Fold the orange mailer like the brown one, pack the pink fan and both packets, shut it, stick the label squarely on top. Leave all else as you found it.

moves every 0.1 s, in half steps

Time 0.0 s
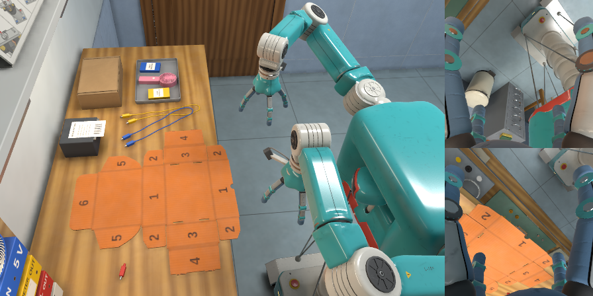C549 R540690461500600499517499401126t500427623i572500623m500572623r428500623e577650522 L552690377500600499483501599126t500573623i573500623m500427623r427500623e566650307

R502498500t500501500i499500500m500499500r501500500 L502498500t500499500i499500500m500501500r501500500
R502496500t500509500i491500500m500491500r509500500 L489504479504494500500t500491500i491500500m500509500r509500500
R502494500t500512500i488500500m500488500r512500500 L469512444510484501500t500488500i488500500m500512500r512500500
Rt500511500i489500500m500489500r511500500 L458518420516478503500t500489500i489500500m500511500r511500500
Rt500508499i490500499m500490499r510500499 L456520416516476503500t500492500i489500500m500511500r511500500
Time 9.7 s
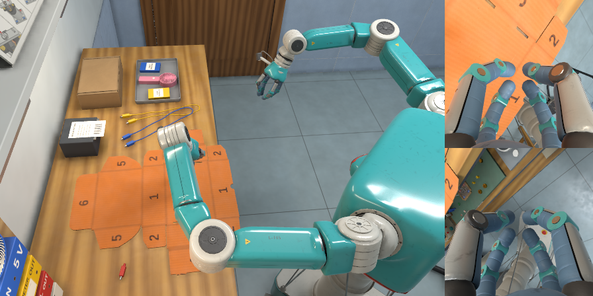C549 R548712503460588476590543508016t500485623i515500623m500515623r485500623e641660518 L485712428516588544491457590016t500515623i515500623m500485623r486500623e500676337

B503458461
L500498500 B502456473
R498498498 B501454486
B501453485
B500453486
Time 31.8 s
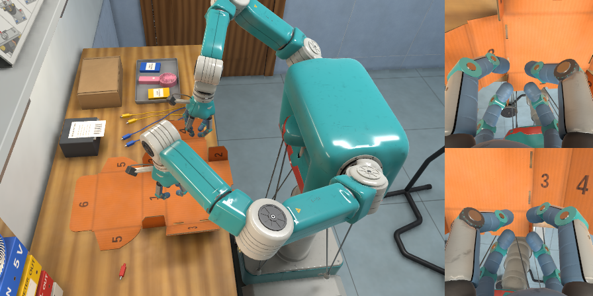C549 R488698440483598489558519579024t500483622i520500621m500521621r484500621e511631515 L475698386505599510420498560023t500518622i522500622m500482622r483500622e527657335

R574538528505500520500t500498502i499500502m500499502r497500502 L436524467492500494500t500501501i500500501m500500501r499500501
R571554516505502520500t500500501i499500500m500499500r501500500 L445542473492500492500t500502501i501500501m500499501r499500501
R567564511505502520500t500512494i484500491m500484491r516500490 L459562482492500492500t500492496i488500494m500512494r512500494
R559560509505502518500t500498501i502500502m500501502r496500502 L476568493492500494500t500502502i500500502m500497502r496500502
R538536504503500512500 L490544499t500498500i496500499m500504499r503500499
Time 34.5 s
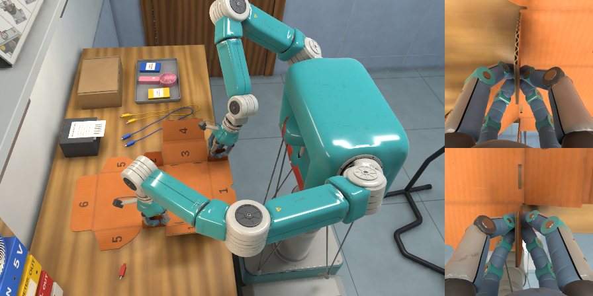C549 R503727444463593494555527579006t500491624i510500624m500510625r491500624e510632501 L464727380512599502420509560006t500509624i511500624m500489624r491500624e520672343

R496494500503500484500t500520486i471500478m500470477r528500478 L508496500497500516500t500490493i484500490m500514491r515500490
R488492499504500470500t500525480i466500469m500465468r534500469 L514494501496500530500t500481486i472500478m500527480r527500478
R484492499504500464500t500523482i467500471m500466470r533500471 L518494503496500536500t500476481i466500469m500533472r533500470
R484494497504500464500m500467470 L520496505496500538500m500531474
R482496495506500464500 L520498507496500538500t500478483i467500471r532500472
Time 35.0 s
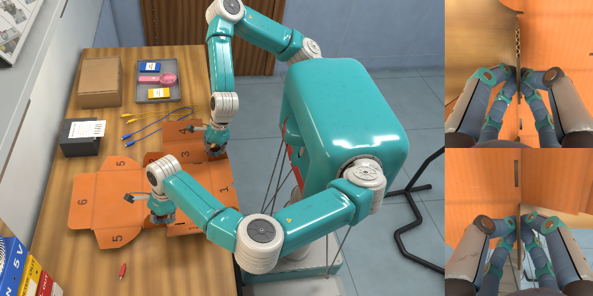C549 R500727444489599498560508580001t500493622i507500622m500508623r493500622e506638507 L466727380486599498420490560002t500507622i508500623m500492621r493500622e526669332

R482498495506500464500 L522498509496500536500
R482500495502500470500 L524500509496502534500
R480502495501500476500 L524502509496502532500
R478504495501500486500 L524504509497502526500
R476506495 L525506511499502518500
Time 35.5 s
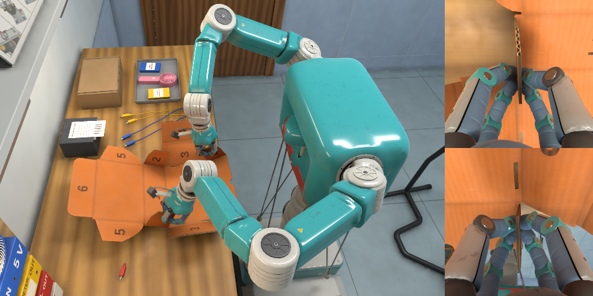C549 R496726444515599503559489580001t500493622i507500622m500508623r493500622e502648508 L470727381456589493427469560002t500507622i508500623m500492621r493500622e532668324

R476510493498500506500 L527510511499502512500
R476514493497500514500 L529514513500502508500
R474520491495502522500 L525516513502504504500
R473524489493502526500 L521516511502504502500e502502498
R476530491493500524500 L519520513502504500500
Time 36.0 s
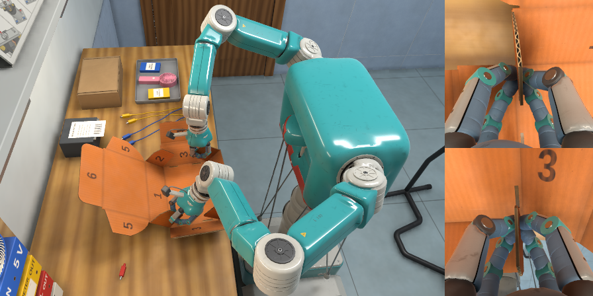C549 R490728443503600501559497581002t500493622i507500622m500509623r493500622e502647506 L475728381446584491430461560001t500507622i509500623m500492622r493500622e534669322

R480534493495502520500 L521524515502504498500
R484534495497502514500e499502486 L523532513502504500500
R488530497498502504500 L525540513502504502500
R492522496499502488500 L521542511500504502500
R494516496501502476500 L515540509500504502500
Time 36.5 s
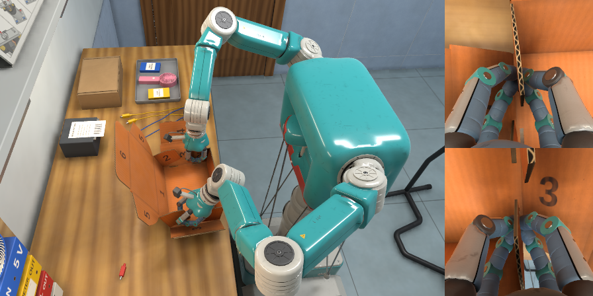C549 R487733442499600501560500580002t500493622i507500622m500509623r494500622e501649505 L479732382440579490433457561000t500506621i509500623m500493622r492500623e534672321

R496514498501500482500 L507530510499504512500
R500510498t500518487i474500480m500472479r526500480 L504522508497504522500
R502504498t500506496i490500494m500490494r510500494 L502516506499504514500
R500498498t500499500i501500500m500501500r499500500
R498484498t500498500i502500500m500502500r498500500 L502516504502504500500
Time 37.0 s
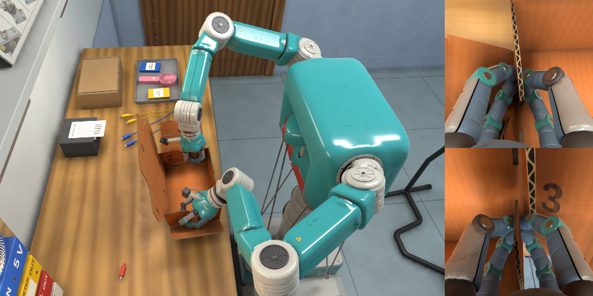C549 R486733442508600501559494581004t500491622i508500623m500509623r493500622e500652504 L480733383431571488439451562001t500506621i509500623m500492622r493500622e534675321

R498466498t500497500i503500500m500503500r497500500
R498432498500502502500
R494404504498502502500t500497499i502500499m500502499r497500499
R481404525484500505500t500488500i513500499m500512499r488500500
R469420552470498510500t500480501i520500500m500519500r479500501
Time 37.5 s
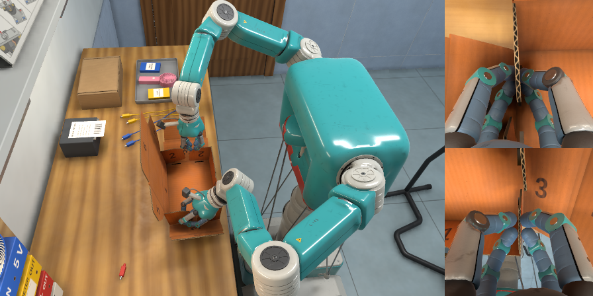C549 R484715443506600496560500580016t500485622i513500622m500515622r487500622e503643511 L480733383431571490440450562000t500506621i508500623m500492622r493500622e534675321

R461430566466496510500t500482501i520500501m500518501r480500501
R464438570464496510500i513500501
R468458580464498510500e536508622
R471482594464498510500
R475506593465496512500
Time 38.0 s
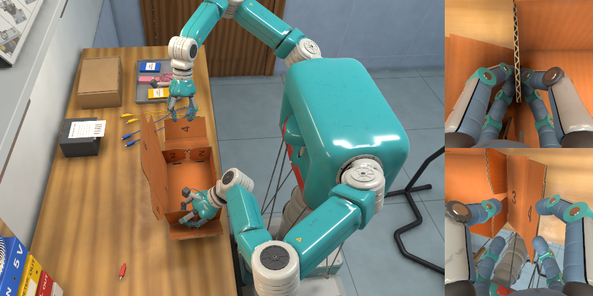C549 R475702464496593463556533576051t500468623i532500623m500532623r468500623e512644545 L480733383431571490440450563000t500506621i508500623m500492622r493500622e534675321

R480530585467496512500
R485562555466498510500
R489580523468498510500
R494554504480498507500
R500518500
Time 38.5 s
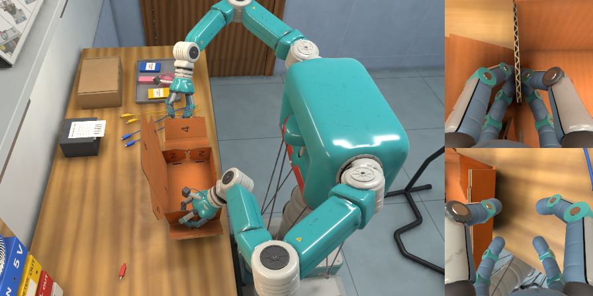C549 R471716475490578438550558564051t500467623i532500623m500532623r468500623e520659564 L480733384431571490440450563000t500506621i508500623m500492622r493500622e534675321

hold
hold
hold
R500498498
R505500486
